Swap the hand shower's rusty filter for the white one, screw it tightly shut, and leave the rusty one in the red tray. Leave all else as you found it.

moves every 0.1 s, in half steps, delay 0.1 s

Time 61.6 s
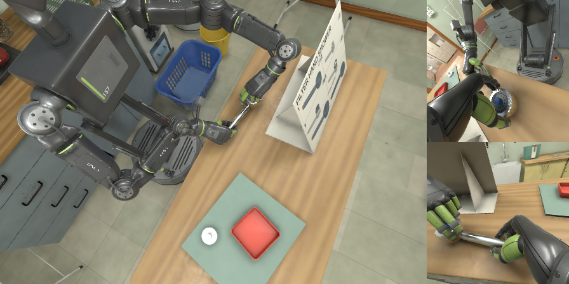C570 R502695340543572554578500437009t515530624i515564625m506545563r490543556l478542551e407682280 L525687368500600500585500552074t515498625i524409626m506410625r490460566l479461560e489634421

Lt500497500i500504500m500505500
Lt500497500i500504500m500505500
Lt500502500i500504500m500505500
Li500504500m500500499
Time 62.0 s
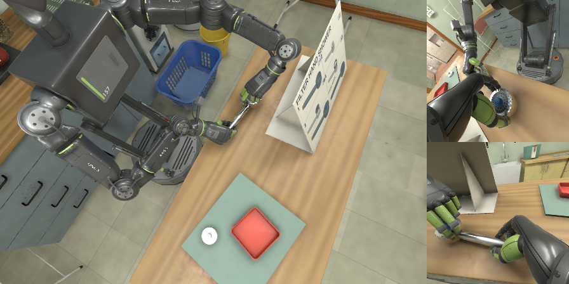C570 R502695340543572554578500437009t515530624i515564625m506545563r490543556l478542551e407682280 L525687368500600500585500552066t515496625i524415626m506415626r490460566l479461560e489634421

Li500504500m500499500
Lt500502500i500504500
Lt500492500m500505499
Rt501509497i502490497 Lt501478499i499510499m500512498r500500498l500500498
Lt502465496i498516498m499518496r500500497
Lt502465495i498518497m499518496l501500497
L498496499500484500500t502464494i498520497m500520496r500500497e499494518
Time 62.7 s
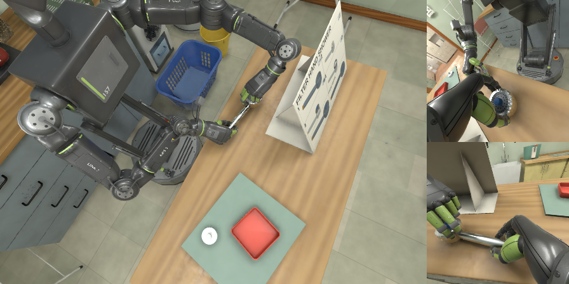C570 R503695340543572554578500437009t516530624i516564625m506545563r490543556l478542551e407682280 L525687368500600500585500552062t515494625i524418626m506417625r490460564l479461558e489634421

L498496499500458500500t502464494r500500497l501499497
L497496501500434500500
L497496501501412498500r500500497l500500498
L497496501498400499500l500500498e476496604
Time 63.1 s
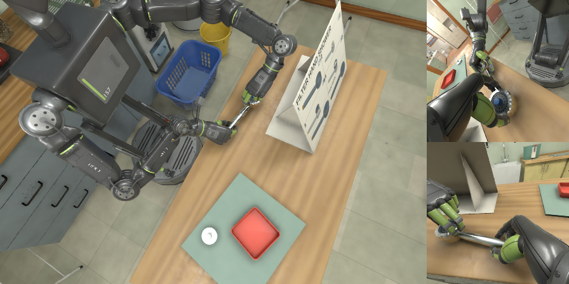C570 R503695340544572554578500437009t516530624i516564625m506545563r490543556l478542551e407682280 L525687368500600501567500574062t515494625i524418625m506417625r491460560l479460555e488634431

L498496499498396499500r499499497l500500498
L498496499498406499500
L498496499498416499500m499520495l500499499
L499494497500422500500
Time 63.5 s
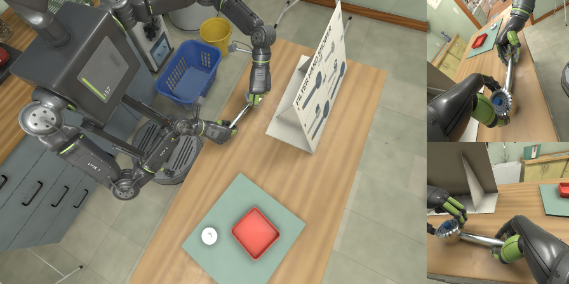C570 R502695341544572554578500438009t516530624i516564625m506545563r490543556l478542551e407682280 L525687368500600501499499600062t515494625i524418625m506417625r490459557l479460552e483632451

L499494497500426500500r500499499l500499499
L498496499498430499500
L498496499500430500500
L498496499500424500500r500498499l500499499
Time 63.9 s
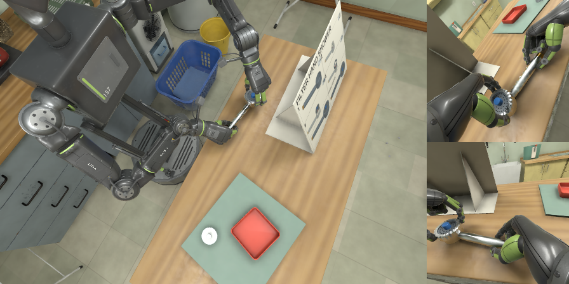C570 R503695340543572554578500437009t516530624i516564625m506545563r490543556l478542551e407682280 L525687368500600500446499584061t515494625i524418625m506417625r490459556l478459551e480628456

L498496499500418500500
L499496497500410500500
L501496498500404500500
L498496499500398500500e527506427
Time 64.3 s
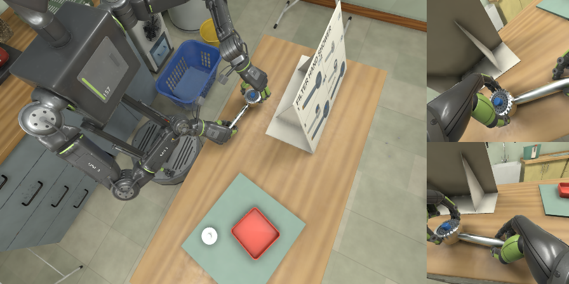C570 R502695340543572554578500437009t515530624i516564625m506545563r490543556l478542551e407682280 L525687368499600500407499537062t515494625i524419625m506418625r490457556l478458551e483629451

L498496499500398500500
L498496499502400501500
L496498499501400503500e516510409
L494498498501408503500e511494418
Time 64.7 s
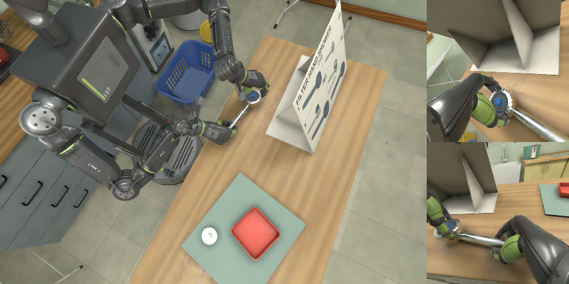C570 R502695340543572554578500437009t515530624i516564625m506545563r490543556l478542551e407682280 L526687368500600500408500462062t515495625i524419625m506418625r490457556l478458551e488632434

L494498500502426501500e507478429
L494498498502452501500
L496498499499480502500e501492477
L496498499499496502500
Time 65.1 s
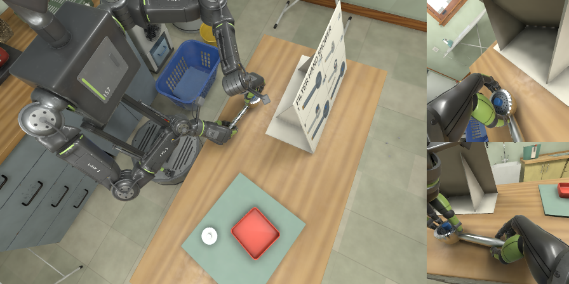C570 R502695340543572554578500437009t515530624i516564625m506545563r490543556l478542551e407682280 L525687368501600500440501420061t515494625i524419625m506417625r490457556l478458551e489630420

hold
Lt502465495i498518498m500518496
Lt501483499i499509499m500509498
Lt500501500i500500499m500500501
Lt500503500i500498500m500498500
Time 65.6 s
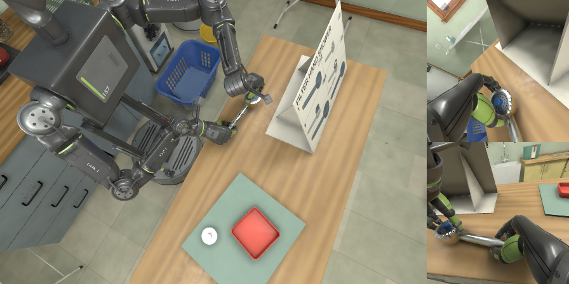C570 R502695340543572554578500437009t515530624i516564625m506545563r490543556l478542551e406681280 L525687368500600500443501418062t515494625i524418626m506417625r490457556l478458551e489629419

Lt500504500i500496500m500496500
Lt500508499i500489500m500490499r500502502l500501502
Lt500504500i500488500m500490500r500501504l500501503
L497498501t500501500i500493500m500494500r500503505l501502506
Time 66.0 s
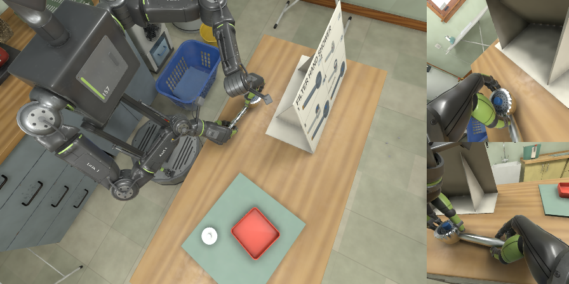C570 R502695340544572554578500437009t515530624i516564625m506545563r490543556l478542551e407681280 L525687368500600500443500418073t515500624i524412625m506411625r490457556l478458551e489629419

Li500499500r500501506l501501503
L497498501500516500500i500502500m501501500e501482511
Rt503509498 L498498499500540500500r500500504l500500502
L500496500500566500500e499474550
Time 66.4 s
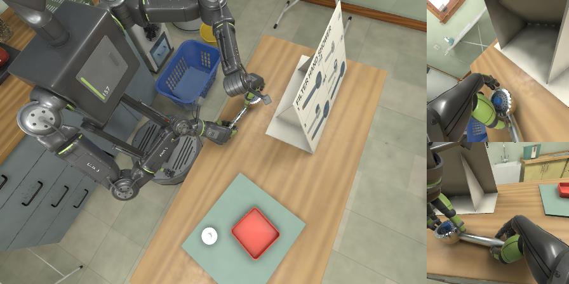C570 R502695340544572554578500437009t515530624i516564625m506545563r490543556l478542551e407682280 L525687368500600500442500419081t515501624i524405625m506405625r490460562l478460556e489627420

L498496499500588500500r500500502
L497496501500598500500l500500502
L498496499499600497500
L498496499498600499500
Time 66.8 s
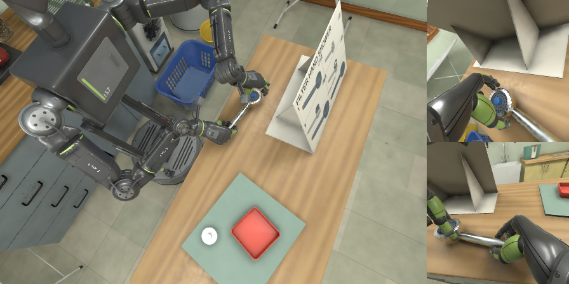C570 R502695340544572554578500438010t516530624i516564625m506545563r490543556l478542551e407682280 L525687368499600501404500471080t515501624i524406625m507406625r490460566l478460558e488623435

L496496499500602500500l501501501
L496496499498594499500e479496562
L498496499498586499500
L501498498498578499500
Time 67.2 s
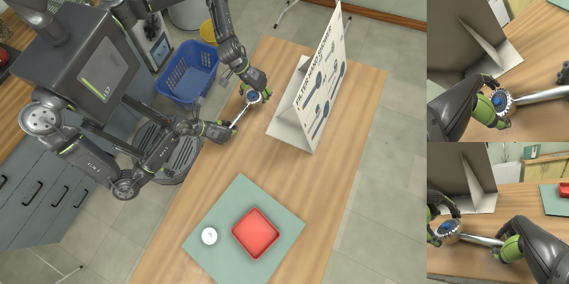C570 R502695340543572554578500438010t516530624i516564625m506545563r490543556l478542551e407682280 L525687368499600501407499537080t515501624i524406625m507406625r490460566l479461560e483623451

L498500499498570499500
L500496500498566499500
L500494500498564499500
L498496499501566498500
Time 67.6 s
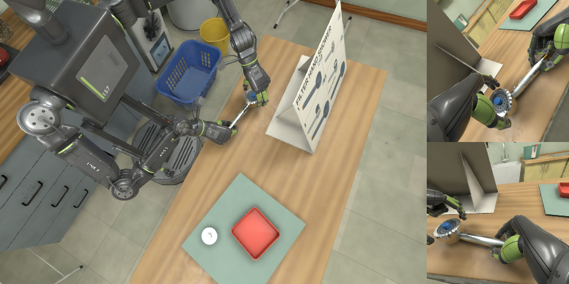C570 R502695340543572554578500438010t516530624i516564625m506545563r490543556l478542551e407681280 L525687368500600501448499585080t515501624i524406625m507406625r490460566l479461560e481623455

L497498497501570498500e509540478
L497498497500574500500e510558468
L497500501500582500500
L497500501500594500500
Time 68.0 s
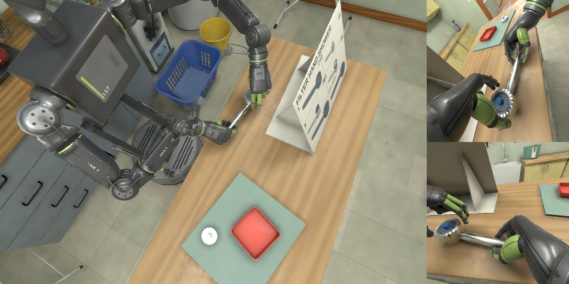C570 R502695340543572554578500437010t516529624i516564625m506545563r490543556l478542551e407681280 L525687368500600501498499600080t515501624i524406625m507406625r490460566l479461560e483631451

L496498499501602498500
L496498499501600498500
L496496499503584499500e517488398
L496496501503566499500
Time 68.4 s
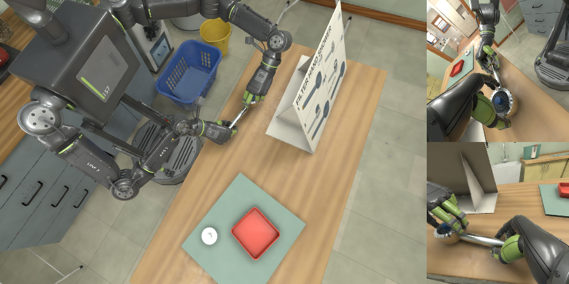C570 R503695340543572554578500437010t516529624i516564625m506545563r490543556l478542551e407682280 L525687368500600499565501576080t515501624i524406625m507406625r490460566l479461560e488635432

L497496501503536499500
hold
hold
hold
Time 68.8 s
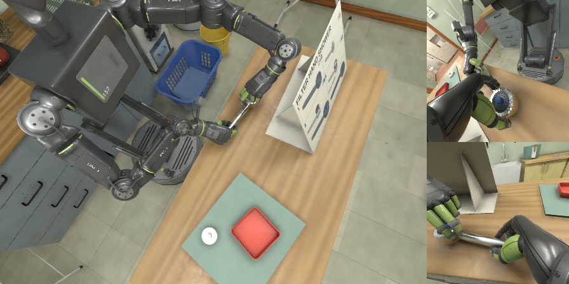C570 R502695340543572554578500438010t516529624i516564625m506545563r490543556l478542551e407682280 L525687368500600500585500552080t515501624i524406625m507406625r490460566l479461560e489633421

hold
Lt500495500i500505500m500505500
hold
Li500505500m500505500
Lt500496500i500505500m500505500
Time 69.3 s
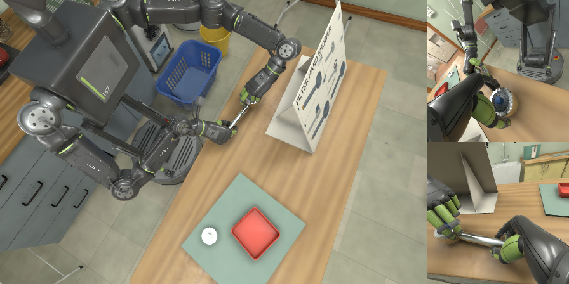C570 R502695340543572554578500438010t516529624i516564625m506545563r490543556l478542551e407682280 L525687368500600500585500552073t515497624i524410625m507410625r490460566l479461560e489633421

Lt500496500i500505500m500505500
Lt500499500i500505500m500505500
Li499500500m500501500
Lt501486500i499506500m500506499r500500499l500500499
Lt502471497i499513499m499512497r500500497l500500497
Lt503461493i499519498m499517496
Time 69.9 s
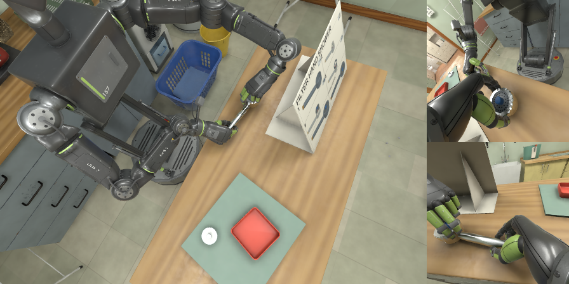C570 R502695340543572554578500438010t516530624i516564625m506545563r490543556l478542551e407682280 L525687368500600500585500552065t515495624i524415625m507415625r490460566l479461560e489633421

L496498499500486500500t502463493r500500497l501500497
L496496499500462500500t502462493i498520498m500519496r500500497l501499497e497498545
L496496499500436500500
L498496499500414500500r500500497l500500498
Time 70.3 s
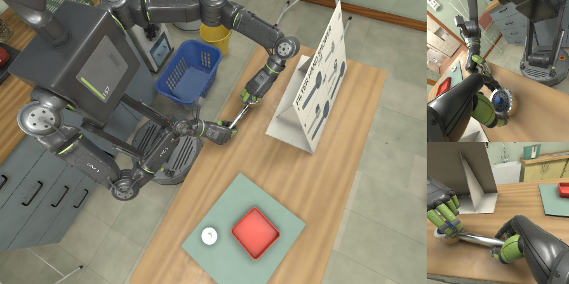C570 R502695340543572554578500437010t516530624i516564625m506545563r490543556l478542551e407681280 L525687368500600501578500563062t514492625i524415625m506415625r490460562l479461556e489633426

L498496499498402499500l500500498e477496602
L498496499498400499500t504462492r500499497l500500498
L496496499498404499500
L497496497498416499500
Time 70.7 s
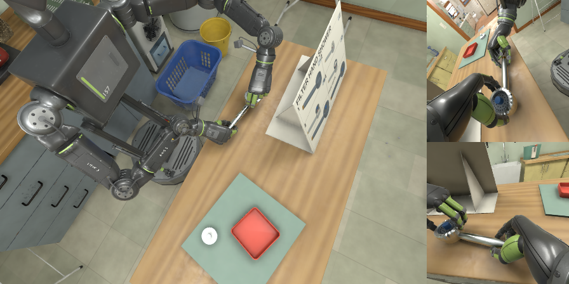C570 R502695340543572554578500438010t516530624i516564625m506545563r490543556l478542551e407682280 L525687368500600501518499598062t514493625i524416625m506416625r491460558l479460553e484632447

L497496495498426499500r499499499l500499499
L497496495500430500500
L497496497500432500500
L497496497501432498500r500499499l500499499
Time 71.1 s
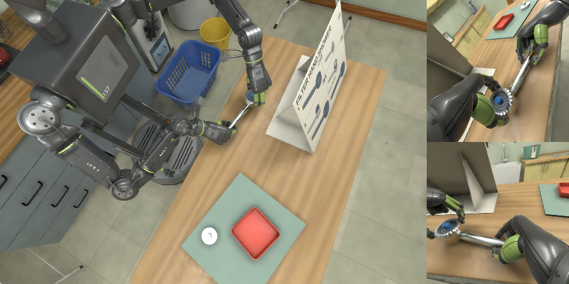C570 R502695340543572554578500437010t515530624i516564625m506545563r490543556l478542551e406682280 L525687368499600501459499591062t514493624i524416625m506416625r490458557l479459552e481628455

L497496497501426498500
L499496497501422498500
L499496496500416500500
L499496496502408501500
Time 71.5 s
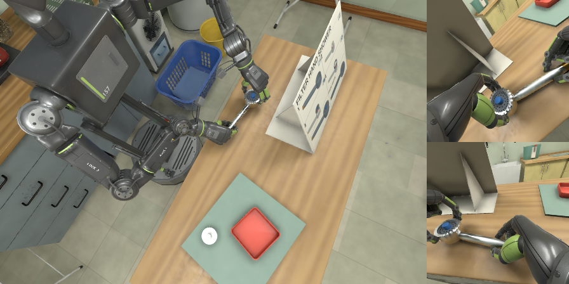C570 R502695340543572554578500437010t515530624i516564625m506545563r490543556l478542551e406681280 L525687368500600500417500556062t513493624i524416625m506416625r490458556l478458551e481627454

L499496497503400499500e529508421
L499498497503398499500
L499498497502398501500e524506409
L498498499502398501500t506463493r500499500
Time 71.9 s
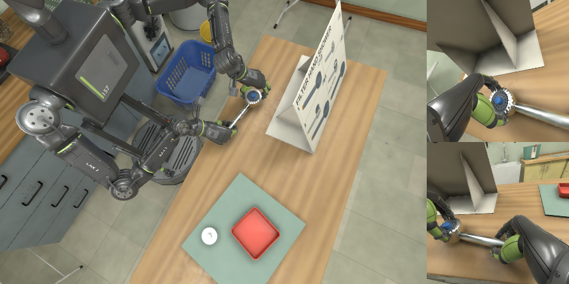C570 R503695340544572554578500437010t515530624i516564625m506545563r490543556l478542551e406681280 L525687368500600499401500486062t513492624i524416625m506415625r490458556l478458551e486629440

L496498501502404501500e511510409
L496498499502420501500e507490423
L496498499502442501500e505474443
L496498499502472501500
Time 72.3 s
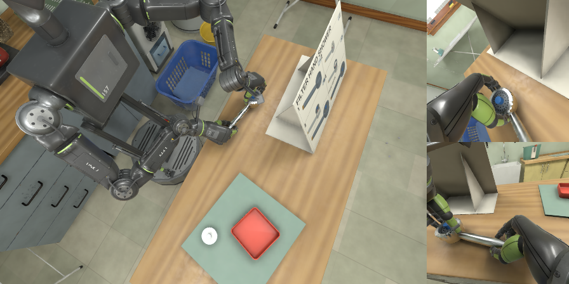C570 R503695340544572554578499437010t516530624i516564625m506545563r490543556l478542551e406681280 L525687368500600499433500426062t516492624i524415626m506416625r490457556l478458551e489629423

hold
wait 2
Lt501477497i499512499m500511498
Lt500496500i500502500m500502500
Lt500502500i500498500m500498500
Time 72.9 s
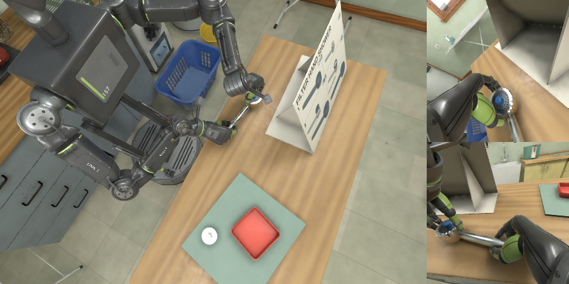C570 R502695340544572554578500437010t516530624i516564625m506545563r490543556l478542551e407681280 L525687368500600500443500418062t516493624i524415625m506416625r490457556l478458551e489627419

Lt500504500i500497500m500497500
Lt500508500i500493500m500493500r500501501l500501501
Lt499508500i500490500m500490500r500500503
Lt499504500i500494500m500494500r500501504l501502505
